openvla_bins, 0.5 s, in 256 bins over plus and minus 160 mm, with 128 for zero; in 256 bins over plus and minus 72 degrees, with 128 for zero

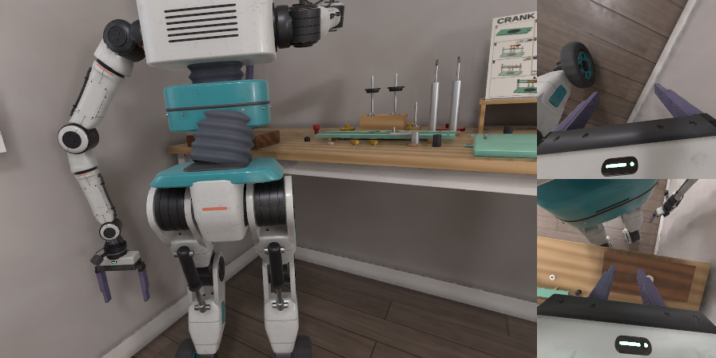R -98 -308 1070, -5 100 7, -83 -8 54, 50. L -490 410 1031, 7 96 26, -100 6 7, 128. Base. Camera 988, -7 -96 -26

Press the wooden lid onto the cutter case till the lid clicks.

done
